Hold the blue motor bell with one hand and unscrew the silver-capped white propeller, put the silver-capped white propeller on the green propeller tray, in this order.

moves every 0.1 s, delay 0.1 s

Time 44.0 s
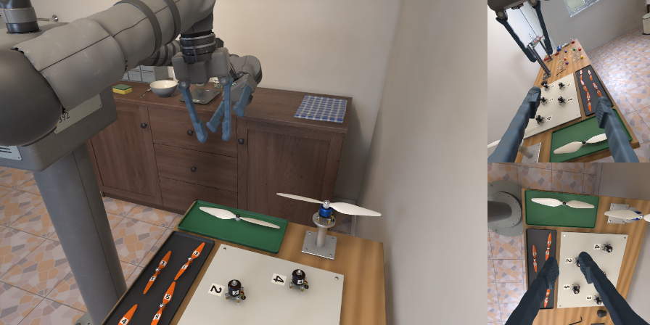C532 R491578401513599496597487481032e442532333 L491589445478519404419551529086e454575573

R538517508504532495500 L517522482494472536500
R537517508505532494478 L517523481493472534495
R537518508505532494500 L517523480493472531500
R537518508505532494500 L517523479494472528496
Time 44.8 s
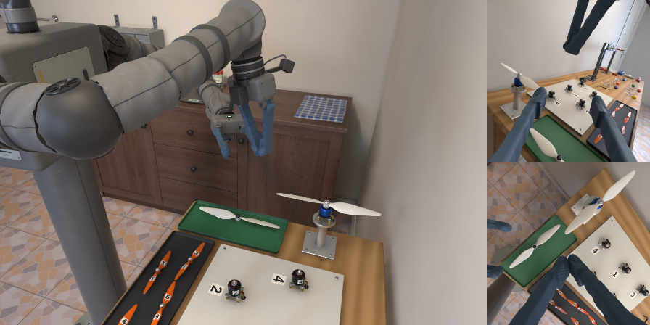C532 R515590406519598495558484420000e451542344 L503604431531508405406489468069e450587570

R535520508507532494500e511519522 L519526473501470506500
R535520508507532494500e509512522 L520526473503468501497e501566445
R534520508507531494500e508510522 L519525473504468496500e494574433
R532519507507529494500e507507521 L519523474504468492497e486574425
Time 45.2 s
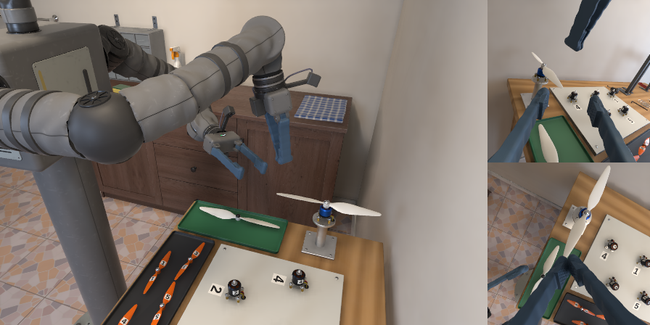C532 R529598408524597493518489402000e456550354 L510615421564512425426484434062e452610552

R529518507506526495500e506507520 L517520476504470490500
R526516506506523495500 L515516478504472489500
R522514505505520496500 L512513481503475489500
R518512504504516496500e503504512 L510510484502479489500
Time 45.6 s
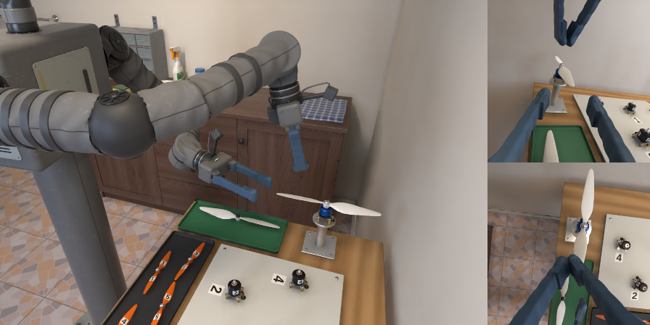C532 R538604410526596493488496401000e458552361 L516622413586507450450494413059e445630528

R514509503503513497500e502501509 L508507487501483490500
R510507502503509497500e501500506 L506505489501487492497
R506504502502506498500 L503503492501492495500
L501502496500496497500
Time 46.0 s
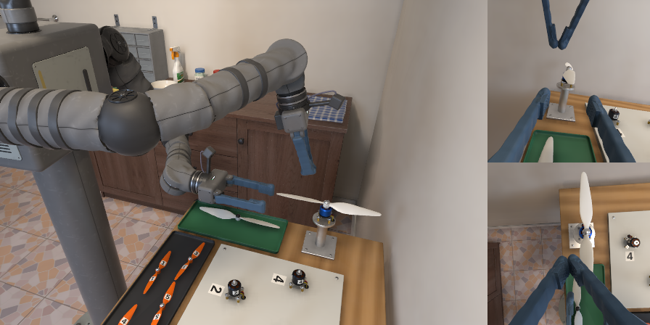C532 R542606411528596492476499403000e459553364 L518624410593499464464499407059e440635515

R501501501
hold
hold
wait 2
R505503499 L514501496
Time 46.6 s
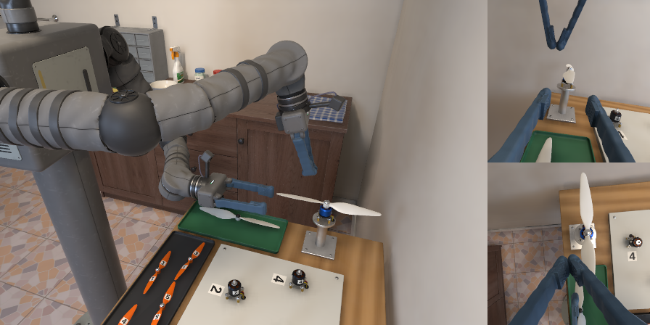C532 R542607411529595492475500403000e459553364 L518625409594497467466500406056e439636512

R510506498 L528503491
R514512497 L545503486
R515517497 L554502483
R513521498 L557500481
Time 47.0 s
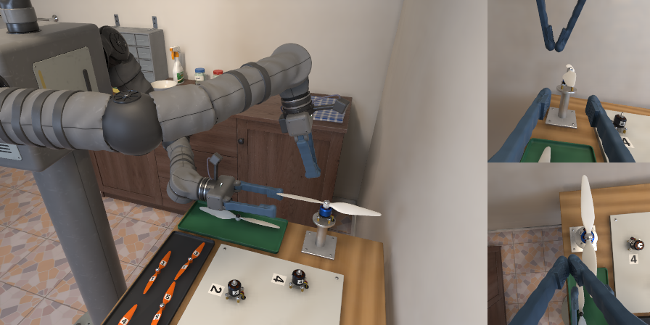C532 R545608411529596492475500403000e459554366 L526625407594497467467500406056e443634509

R510522499 L556500482501500501486
R506519499 L547499484
R503516499 L537499488
R501510500 L525499492
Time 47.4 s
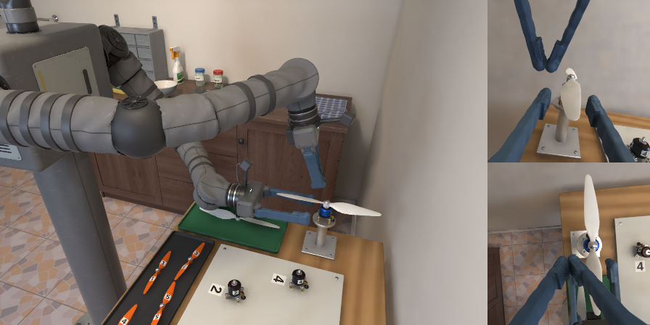C532 R549616410528596492475500403000e460558370 L546625400594497467467500406056e455627498

R500507500 L516499495
L508500497
R500502500 L504500499
hold
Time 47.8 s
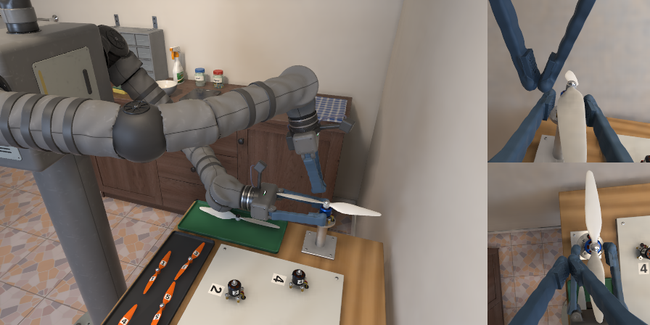C532 R549619410529595492475500403000e460559370 L552625398594498467467500406042e457626496

L501500500
L500500500500500500460
L500500500500500500460
L500500500500500500460
hold
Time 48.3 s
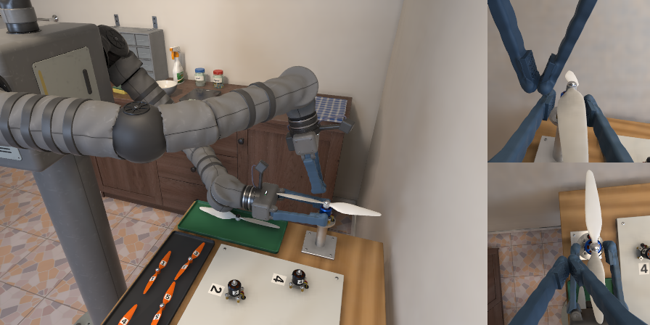C532 R549619410529595492475500403000e460559370 L552625398594498467467500406036e457626496

L500500500500500500464
hold
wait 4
R493500497501500502500
R487500494501500503500
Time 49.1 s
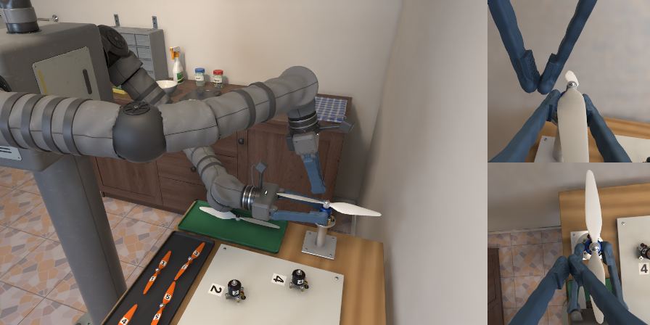C532 R549619410529595492475500403000e460559370 L552625398594498467467500406027e457626496

R482500488501500504500
R481500484501500504500
R482500477
R486500469
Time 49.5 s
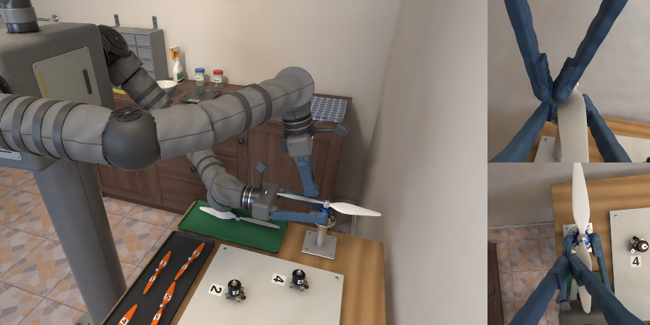C532 R542619405525597494475500403000e458559361 L552625398594498467467500406027e457626496

R496500459500500499500
R510501453499501496500
R532501459498500491500
R550500473496500487500e503510511
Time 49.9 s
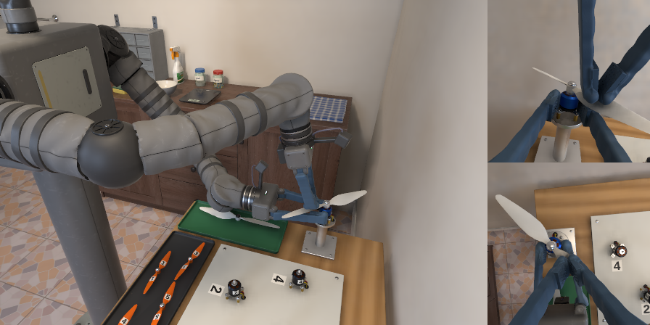C532 R542618392527596493474500403000e455559352 L552625398594498467467500406027e457626496

R557501501496500487500e511505537
R552501528497500489500e515499558
R529502551499500495500
R502502560500500502500
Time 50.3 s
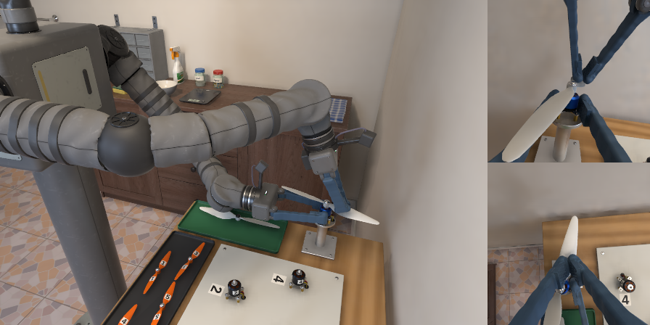C532 R560618396539591490475500403000e459560367 L552625398594497467467500406027e457626496

R473503549502500508500
R451503531503500512500
R444503499503500512500
R450503471502500510500
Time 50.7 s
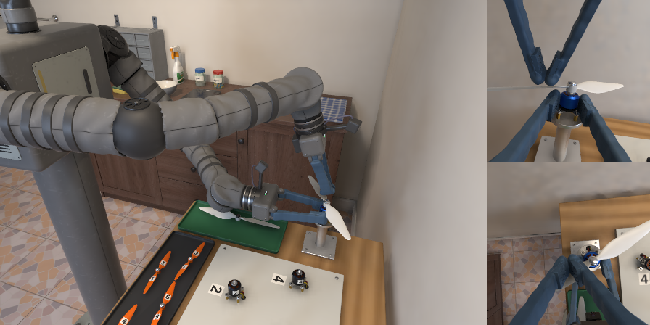C532 R548618407530595493475500403000e459558366 L552625398594497467467500406027e457626496

R474502451501500504500
R501502443499500498500
R531501454498500492500
R551501473497501488500
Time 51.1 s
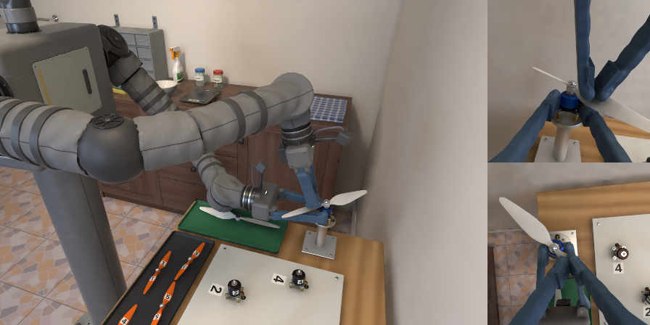C532 R544618393529595493475500403000e455558353 L552625398594498467467500406027e457626496

R556501505497500487500
R548501534497500490500
R522502554499500497500
R495502559500500504500
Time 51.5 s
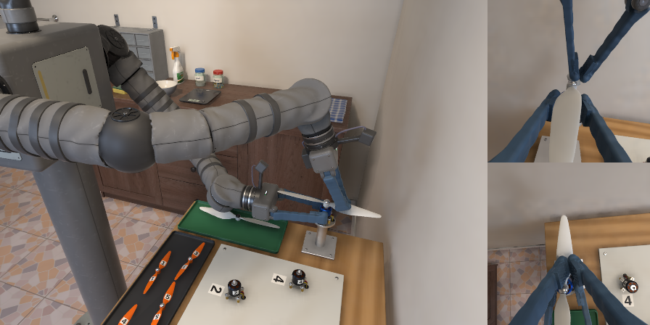C532 R561618397540591490475501403000e459559368 L552625398594497467467500406027e457626496

R466503544502500510500
R448503523503500513500e497499481
R445502492503500512500
R455502465502500509500 L500500499
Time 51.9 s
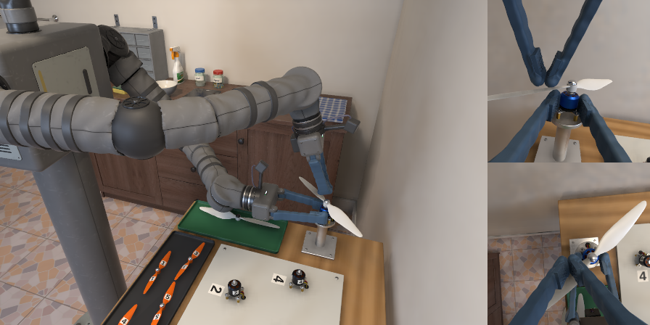C532 R549618407530595492475500403000e460558370 L552625398594497467467500406027e457626496

R481501447501500502500
R509500443499500495500
R538500458498500490500 L500500500
R555500480497500487500
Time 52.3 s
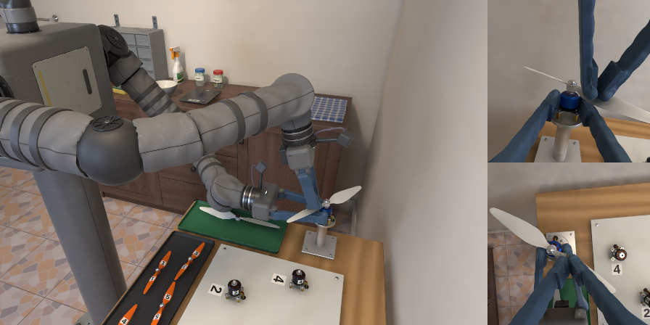C532 R546618390531595492475500403000e455559351 L552625398594498467467500406027e457626496

R555500513497501488500
R543500539
R515501555499500499500
R488502556500500505500
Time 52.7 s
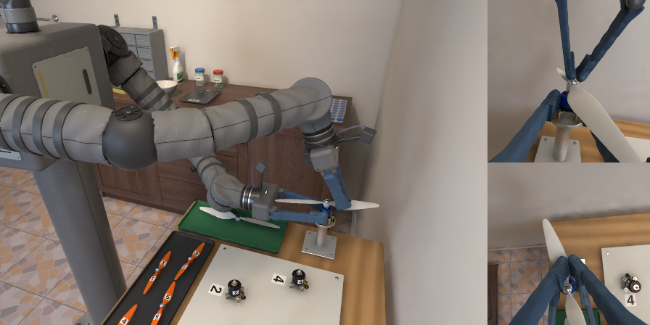C532 R560617398539592490474501403000e460559369 L552625398594497467467500406027e457626496

R461503539502500510500
R445503516503500513500e496499472
R447503484503500511500 L500500499
R460502459502500507500
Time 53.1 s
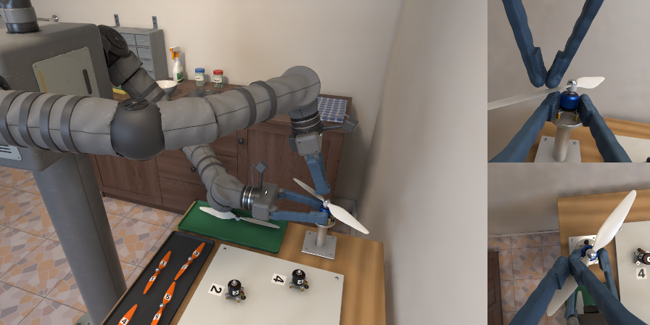C532 R548618407529595492475500403000e460558369 L552625398594497467467500406027e457626496

R489501445500500500500
R517500444499500494500 L500500500
R543500463498500489500
R557500488497500487500
